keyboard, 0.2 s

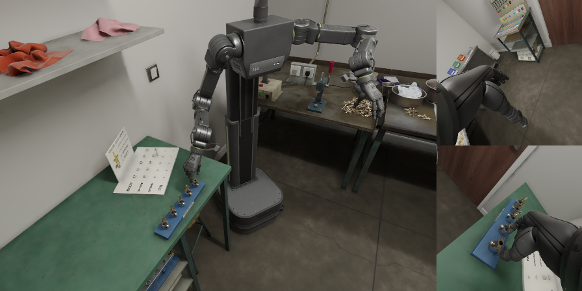R -155 791 744, -9 100 4, -44 0 -90, 26, tips 12 12 105, 13 66 105, 5 36 62, -8 34 55, -18 33 50. L 578 564 862, 0 100 0, -44 0 90, 81, tips 13 10 103, 18 -89 104, 3 -90 105, -11 -90 102, -24 -88 86. Base. Camera 880, -4 64 77, 100 6 0

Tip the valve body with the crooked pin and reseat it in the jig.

R> a1 f3 x1
